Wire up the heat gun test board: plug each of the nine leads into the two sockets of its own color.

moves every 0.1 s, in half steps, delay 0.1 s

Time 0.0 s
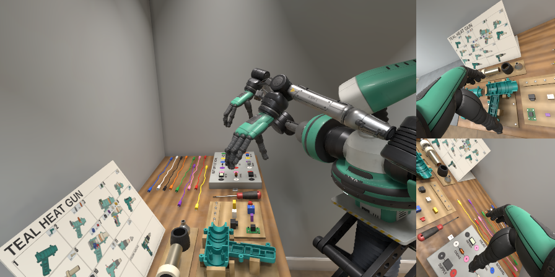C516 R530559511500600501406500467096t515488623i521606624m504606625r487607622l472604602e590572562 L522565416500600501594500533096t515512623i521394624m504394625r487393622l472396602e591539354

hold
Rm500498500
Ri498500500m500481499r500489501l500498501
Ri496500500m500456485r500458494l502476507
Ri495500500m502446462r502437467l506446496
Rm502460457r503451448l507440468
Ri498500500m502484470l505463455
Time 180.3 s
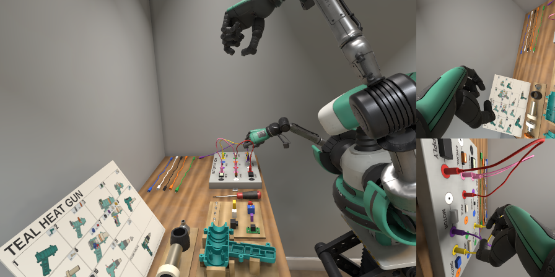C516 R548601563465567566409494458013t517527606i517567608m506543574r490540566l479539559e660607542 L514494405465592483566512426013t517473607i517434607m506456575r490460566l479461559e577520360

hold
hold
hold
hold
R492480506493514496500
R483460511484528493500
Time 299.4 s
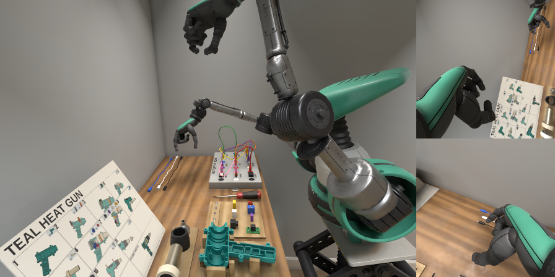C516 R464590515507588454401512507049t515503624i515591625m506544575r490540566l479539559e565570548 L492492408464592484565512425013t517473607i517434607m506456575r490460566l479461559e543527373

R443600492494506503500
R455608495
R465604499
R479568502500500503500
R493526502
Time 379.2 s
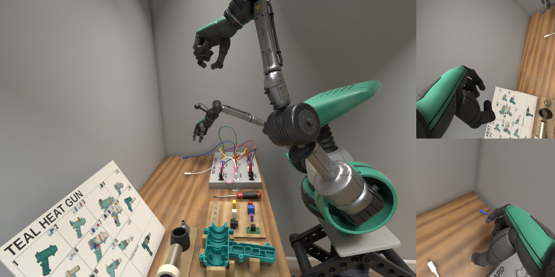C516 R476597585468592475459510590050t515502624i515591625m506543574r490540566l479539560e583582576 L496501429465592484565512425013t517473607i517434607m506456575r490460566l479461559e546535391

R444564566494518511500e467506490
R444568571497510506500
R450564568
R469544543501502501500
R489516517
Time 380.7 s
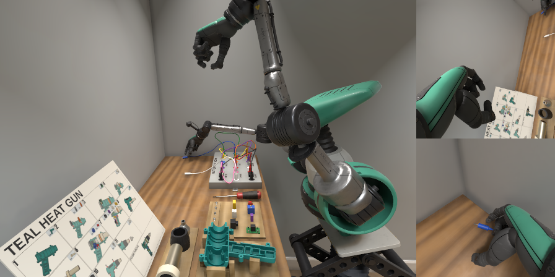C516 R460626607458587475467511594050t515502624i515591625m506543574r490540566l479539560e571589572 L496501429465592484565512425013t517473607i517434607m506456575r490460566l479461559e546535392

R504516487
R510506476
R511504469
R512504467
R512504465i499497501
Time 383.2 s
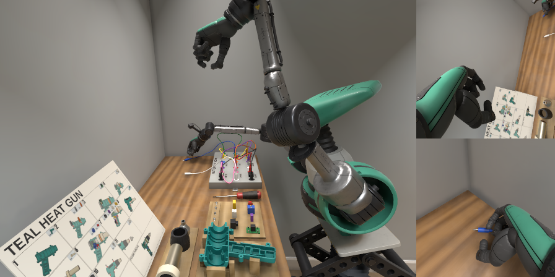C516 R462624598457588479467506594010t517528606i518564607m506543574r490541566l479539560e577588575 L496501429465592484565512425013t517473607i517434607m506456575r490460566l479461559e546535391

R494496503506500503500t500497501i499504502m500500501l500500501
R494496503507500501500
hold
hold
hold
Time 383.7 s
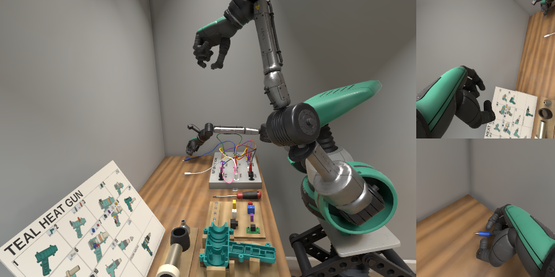C516 R461624599455588484466500594012t517528606i517566608m506543574r490540566l479539560e577588575 L496501429465592484565512425013t517473607i517434607m506456575r490460566l479461559e546535391

R499516510500486500500
R495532520500470500500
R492540528499462501500
R492540526499464501500
R495538517501476501500
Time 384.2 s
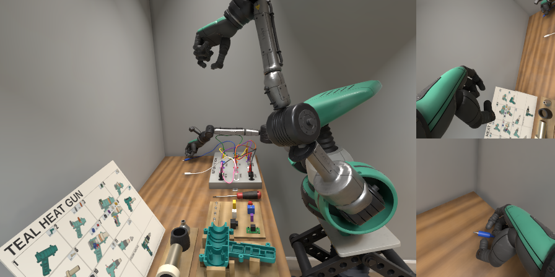C516 R460630603460588475448501586012t517528606i517566608m506543574r490540566l479539560e576591574 L496501429465592484565512425013t517473607i517434607m506456575r490460566l479461559e546535391

R496536507501488501500
R499522501
hold
hold
R501506501i500501500
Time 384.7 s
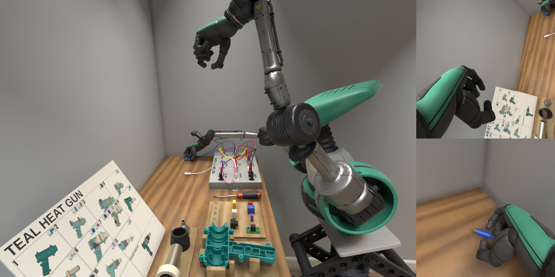C516 R459636604461588472441500581012t517528606i517566607m506543574r490540566l479539560e575592574 L496501429465592484565512425013t517473607i517434607m506456575r490460566l479461559e546535391

Rt500503500i500498500
Rt500505500i500496500
hold
Ri501496500
Ri501496501
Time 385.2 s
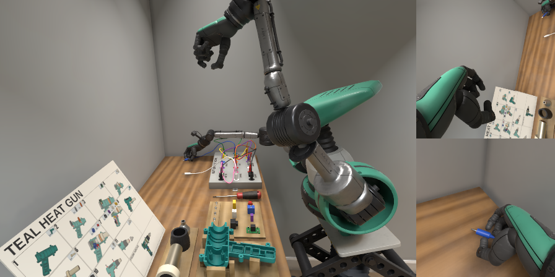C516 R459636604461588472441500581006t518532606i518562607m506543574r490540566l479539560e575592574 L496501429465592484565512425013t517473607i517434607m506456575r490460566l479461559e545535391

Rt499502501i500496501
Rt499502501i500496501
Rt500503500i500495500
Rt500499500i500499500
Rt500502498i501497498m500500499r500501499l500500499
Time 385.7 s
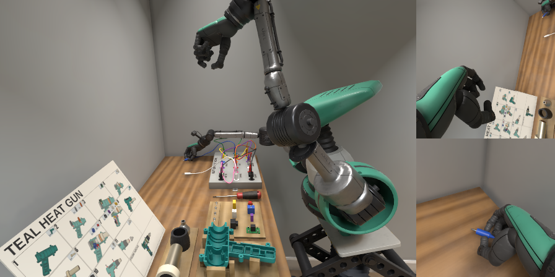C516 R459636604461588472441500581002t518534607i518558608m506543574r490540566l479539560e575592574 L496501429465592484565512425013t517473607i517434607m506456575r490460566l479461559e546535391

Rt500506497i501494497m500500497r500500497l501500497
Rt500508497i501493497
R501502499m500500497r500500497l501500497
R501496499m500500497r500500497l501500497
R500488500m500500497
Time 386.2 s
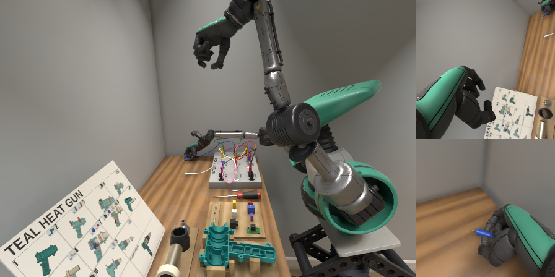C516 R459636604461588472441500581000t518535606i519557607m506543571r491540562l479539556e575592574 L496501429465592484565512425013t517473607i517434607m506456575r490460566l479461559e546535391

R500476500t501505498m500500497r500500497l500500498
R501466499t501503498i501496498m500500497l500500498
R501454499t500502499i500497499m500500497r499501498l500501498
R503452500m500501498l500501499
R500466500r499502500l500501500
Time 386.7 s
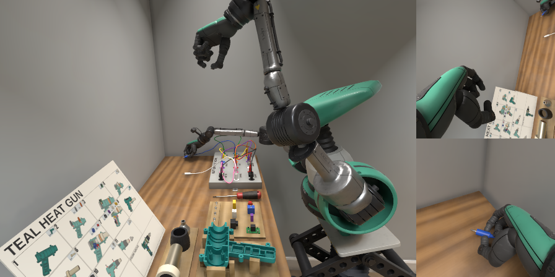C516 R459630604461588472442500581001t518534606i519557608m506544566r491540559l479540553e575591574 L496501429465592484565512425013t517473607i517434607m506456575r490460566l479461559e546535392

R500486500
hold
hold
R498478484507488493500
R498456470513476484500e482474490
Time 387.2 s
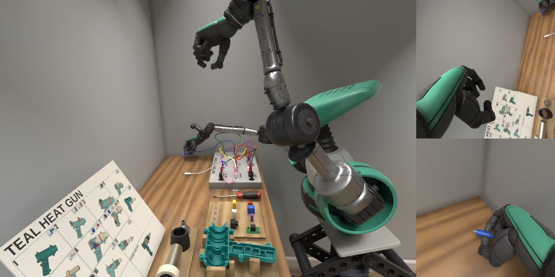C516 R459625604462588472441500581002t517534606i518557608m506544565r490542559l479541553e574589574 L496501429465592484565512425013t517473607i517434607m506456575r490460566l479461559e546535391

R498446465518470481500i501496498m500500501
R500454469520472480500i501497498
R500464472520472483500
R501466473520472483500
R505468474521472484500
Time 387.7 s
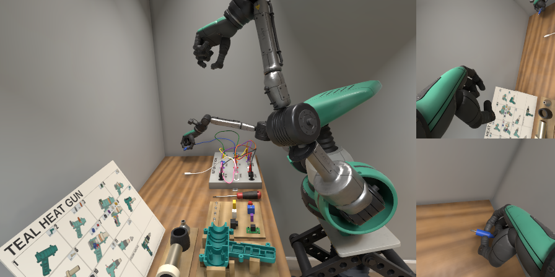C516 R460614596482596480423499564002t517534606i519557608m506544566r490542559l479541553e569583571 L496501429465592484565512425013t517473607i517434607m506456575r490460566l479461559e546535391

R505468474522472486500
R505472474524470487500
R507474473523470488500
R508478474523472488500
R511478474524472490500
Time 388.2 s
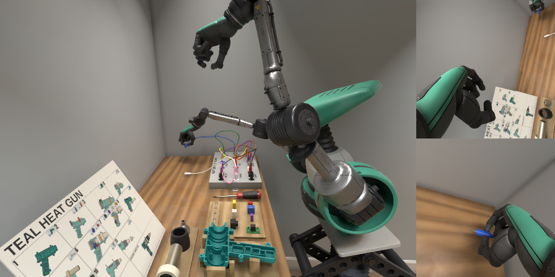C516 R462607591497600498409498542002t517534606i519557608m506544566r490542559l479541553e567580569 L496501429465592484565512425013t517473607i517434607m506456575r490460566l479461559e546535392

R514478474525472491500
R515480473525472494500
R517482474525472494500
R518484476524472496500
R520484474525472497500
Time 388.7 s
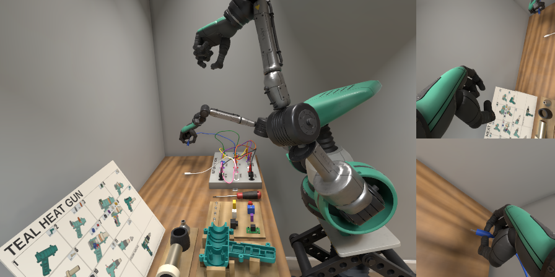C516 R465602585501598521402498517002t517534606i519557608m506544566r490542559l479541553e571579571 L496501429465592484565512425013t517473607i517434607m506456575r490460566l479461559e546535392

R522486474527472498500e530496515
R525486474525472500500
R527488476525472500500
R529490476525472503500
R531492474527472504500
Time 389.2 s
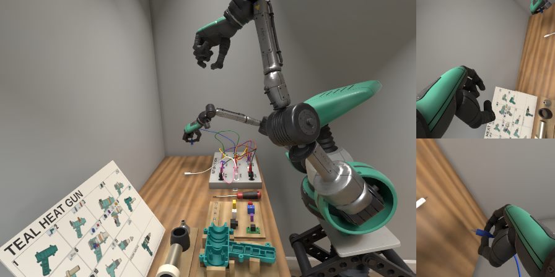C516 R471598580494590543400497492002t517534606i519557608m506544566r490542559l479541553e579580575 L496501429465592484565512425013t517473607i517434607m506456575r490460566l479461559e546535392

R535494476526472505500
R538494478524472507500t501503499
R542498480524472507500
R548500480526472508500i500496498
R555506481524472510500
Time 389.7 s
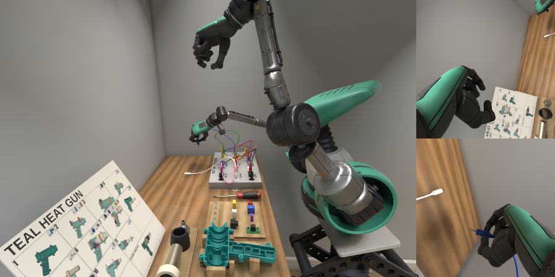C516 R480597574476577558406496466002t518534606i519557608m506544566r490542559l479541553e593585579 L496501429465592484565512425013t517473607i517434607m506456575r490460566l479461559e546535392

R563514484521474510500t500504498m500500499r500501499
R573534488514482508500t500505498i501495498m500500498r500501498l500501499
R576554491507490504500i501495497
R558572498t501506497i501494497m500500498r500501498l500501498
R534576503t501507497e552522492
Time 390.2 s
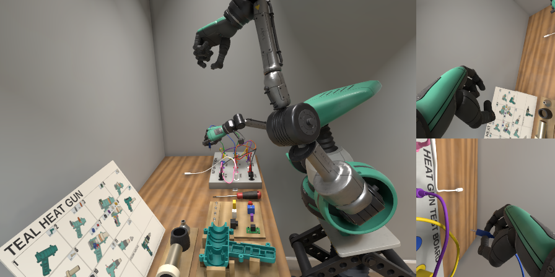C516 R497604571460566563413495450001t517534606i519557608m506544564r490542557l478541552e616592579 L496501429465592484565512425013t517473607i517434607m506456575r490460566l479461559e546535392

R527566504i501494497e541522493
R535546504t501505498i501495498m500501499
R548516502t500503499i500497499m500501500
R552500501500500500500m500500502r500499501l501499501
R537494500i501496498r500499502l501499502
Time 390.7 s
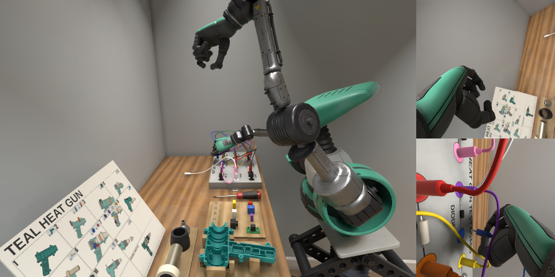C516 R506616572460567563413495450002t517534606i518557608m506545563r490543556l478542551e628597575 L496501429465592484565512425013t517473607i517434607m506456575r490460566l479461559e546535392

Rm500499502
hold
hold
hold
hold
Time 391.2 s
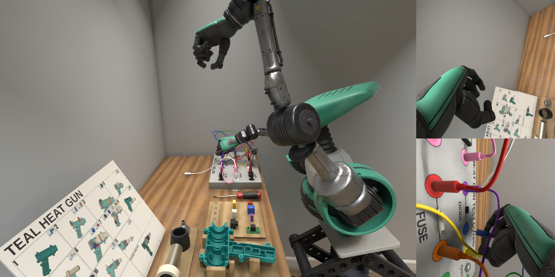C516 R509615572460567563413495450001t517534606i519557608m506544565r490542558l479541553e629597575 L496501429465592484566512425013t517473607i517434607m506456575r490460566l479461559e546535392

R501504499
R500508497
R500512497
R501512499
R501510501
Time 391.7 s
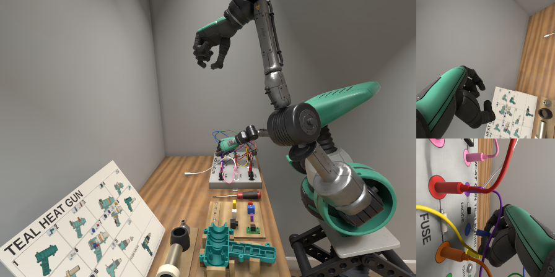C516 R509617572461567563413496450001t517534606i519557608m506544565r490542558l479541553e630597575 L496501429465592484565512425013t517473607i517434607m506456575r490460566l479461559e546535392

R501506499
R503504497
R506502494
R507502493e504508499
R507502493
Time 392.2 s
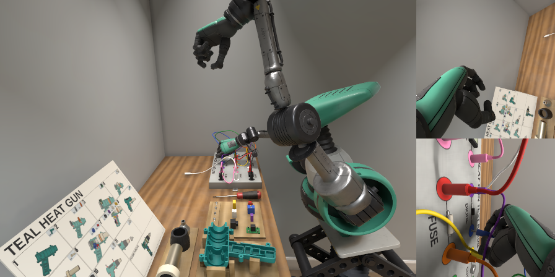C516 R510619571460567563413495450001t517534606i519557608m506544565r490542558l479541553e631597574 L496501429465592484565512425013t517473607i517434607m506456575r490460566l479461559e546535392

hold
R503502497t501505498i501495497
Ri501494497m500500499r500501499l500500499
Rt501506498i501493497m500501498r500501498l500501499
Rt501507497i501493496
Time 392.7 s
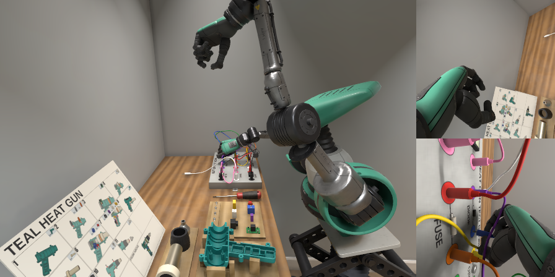C516 R511619570460567563413495450001t517534606i519557608m506544565r490542558l479541553e631598574 L496501429465592484566512425013t517473607i517434607m506456575r490460566l479461559e546535392

R500500500i501492496l500501499
Rm500500499
Rt502512494i503488493m500500501
R499500499t503520487i504481486r500499501l501499501
R500502497t505527480i507474479r500500501
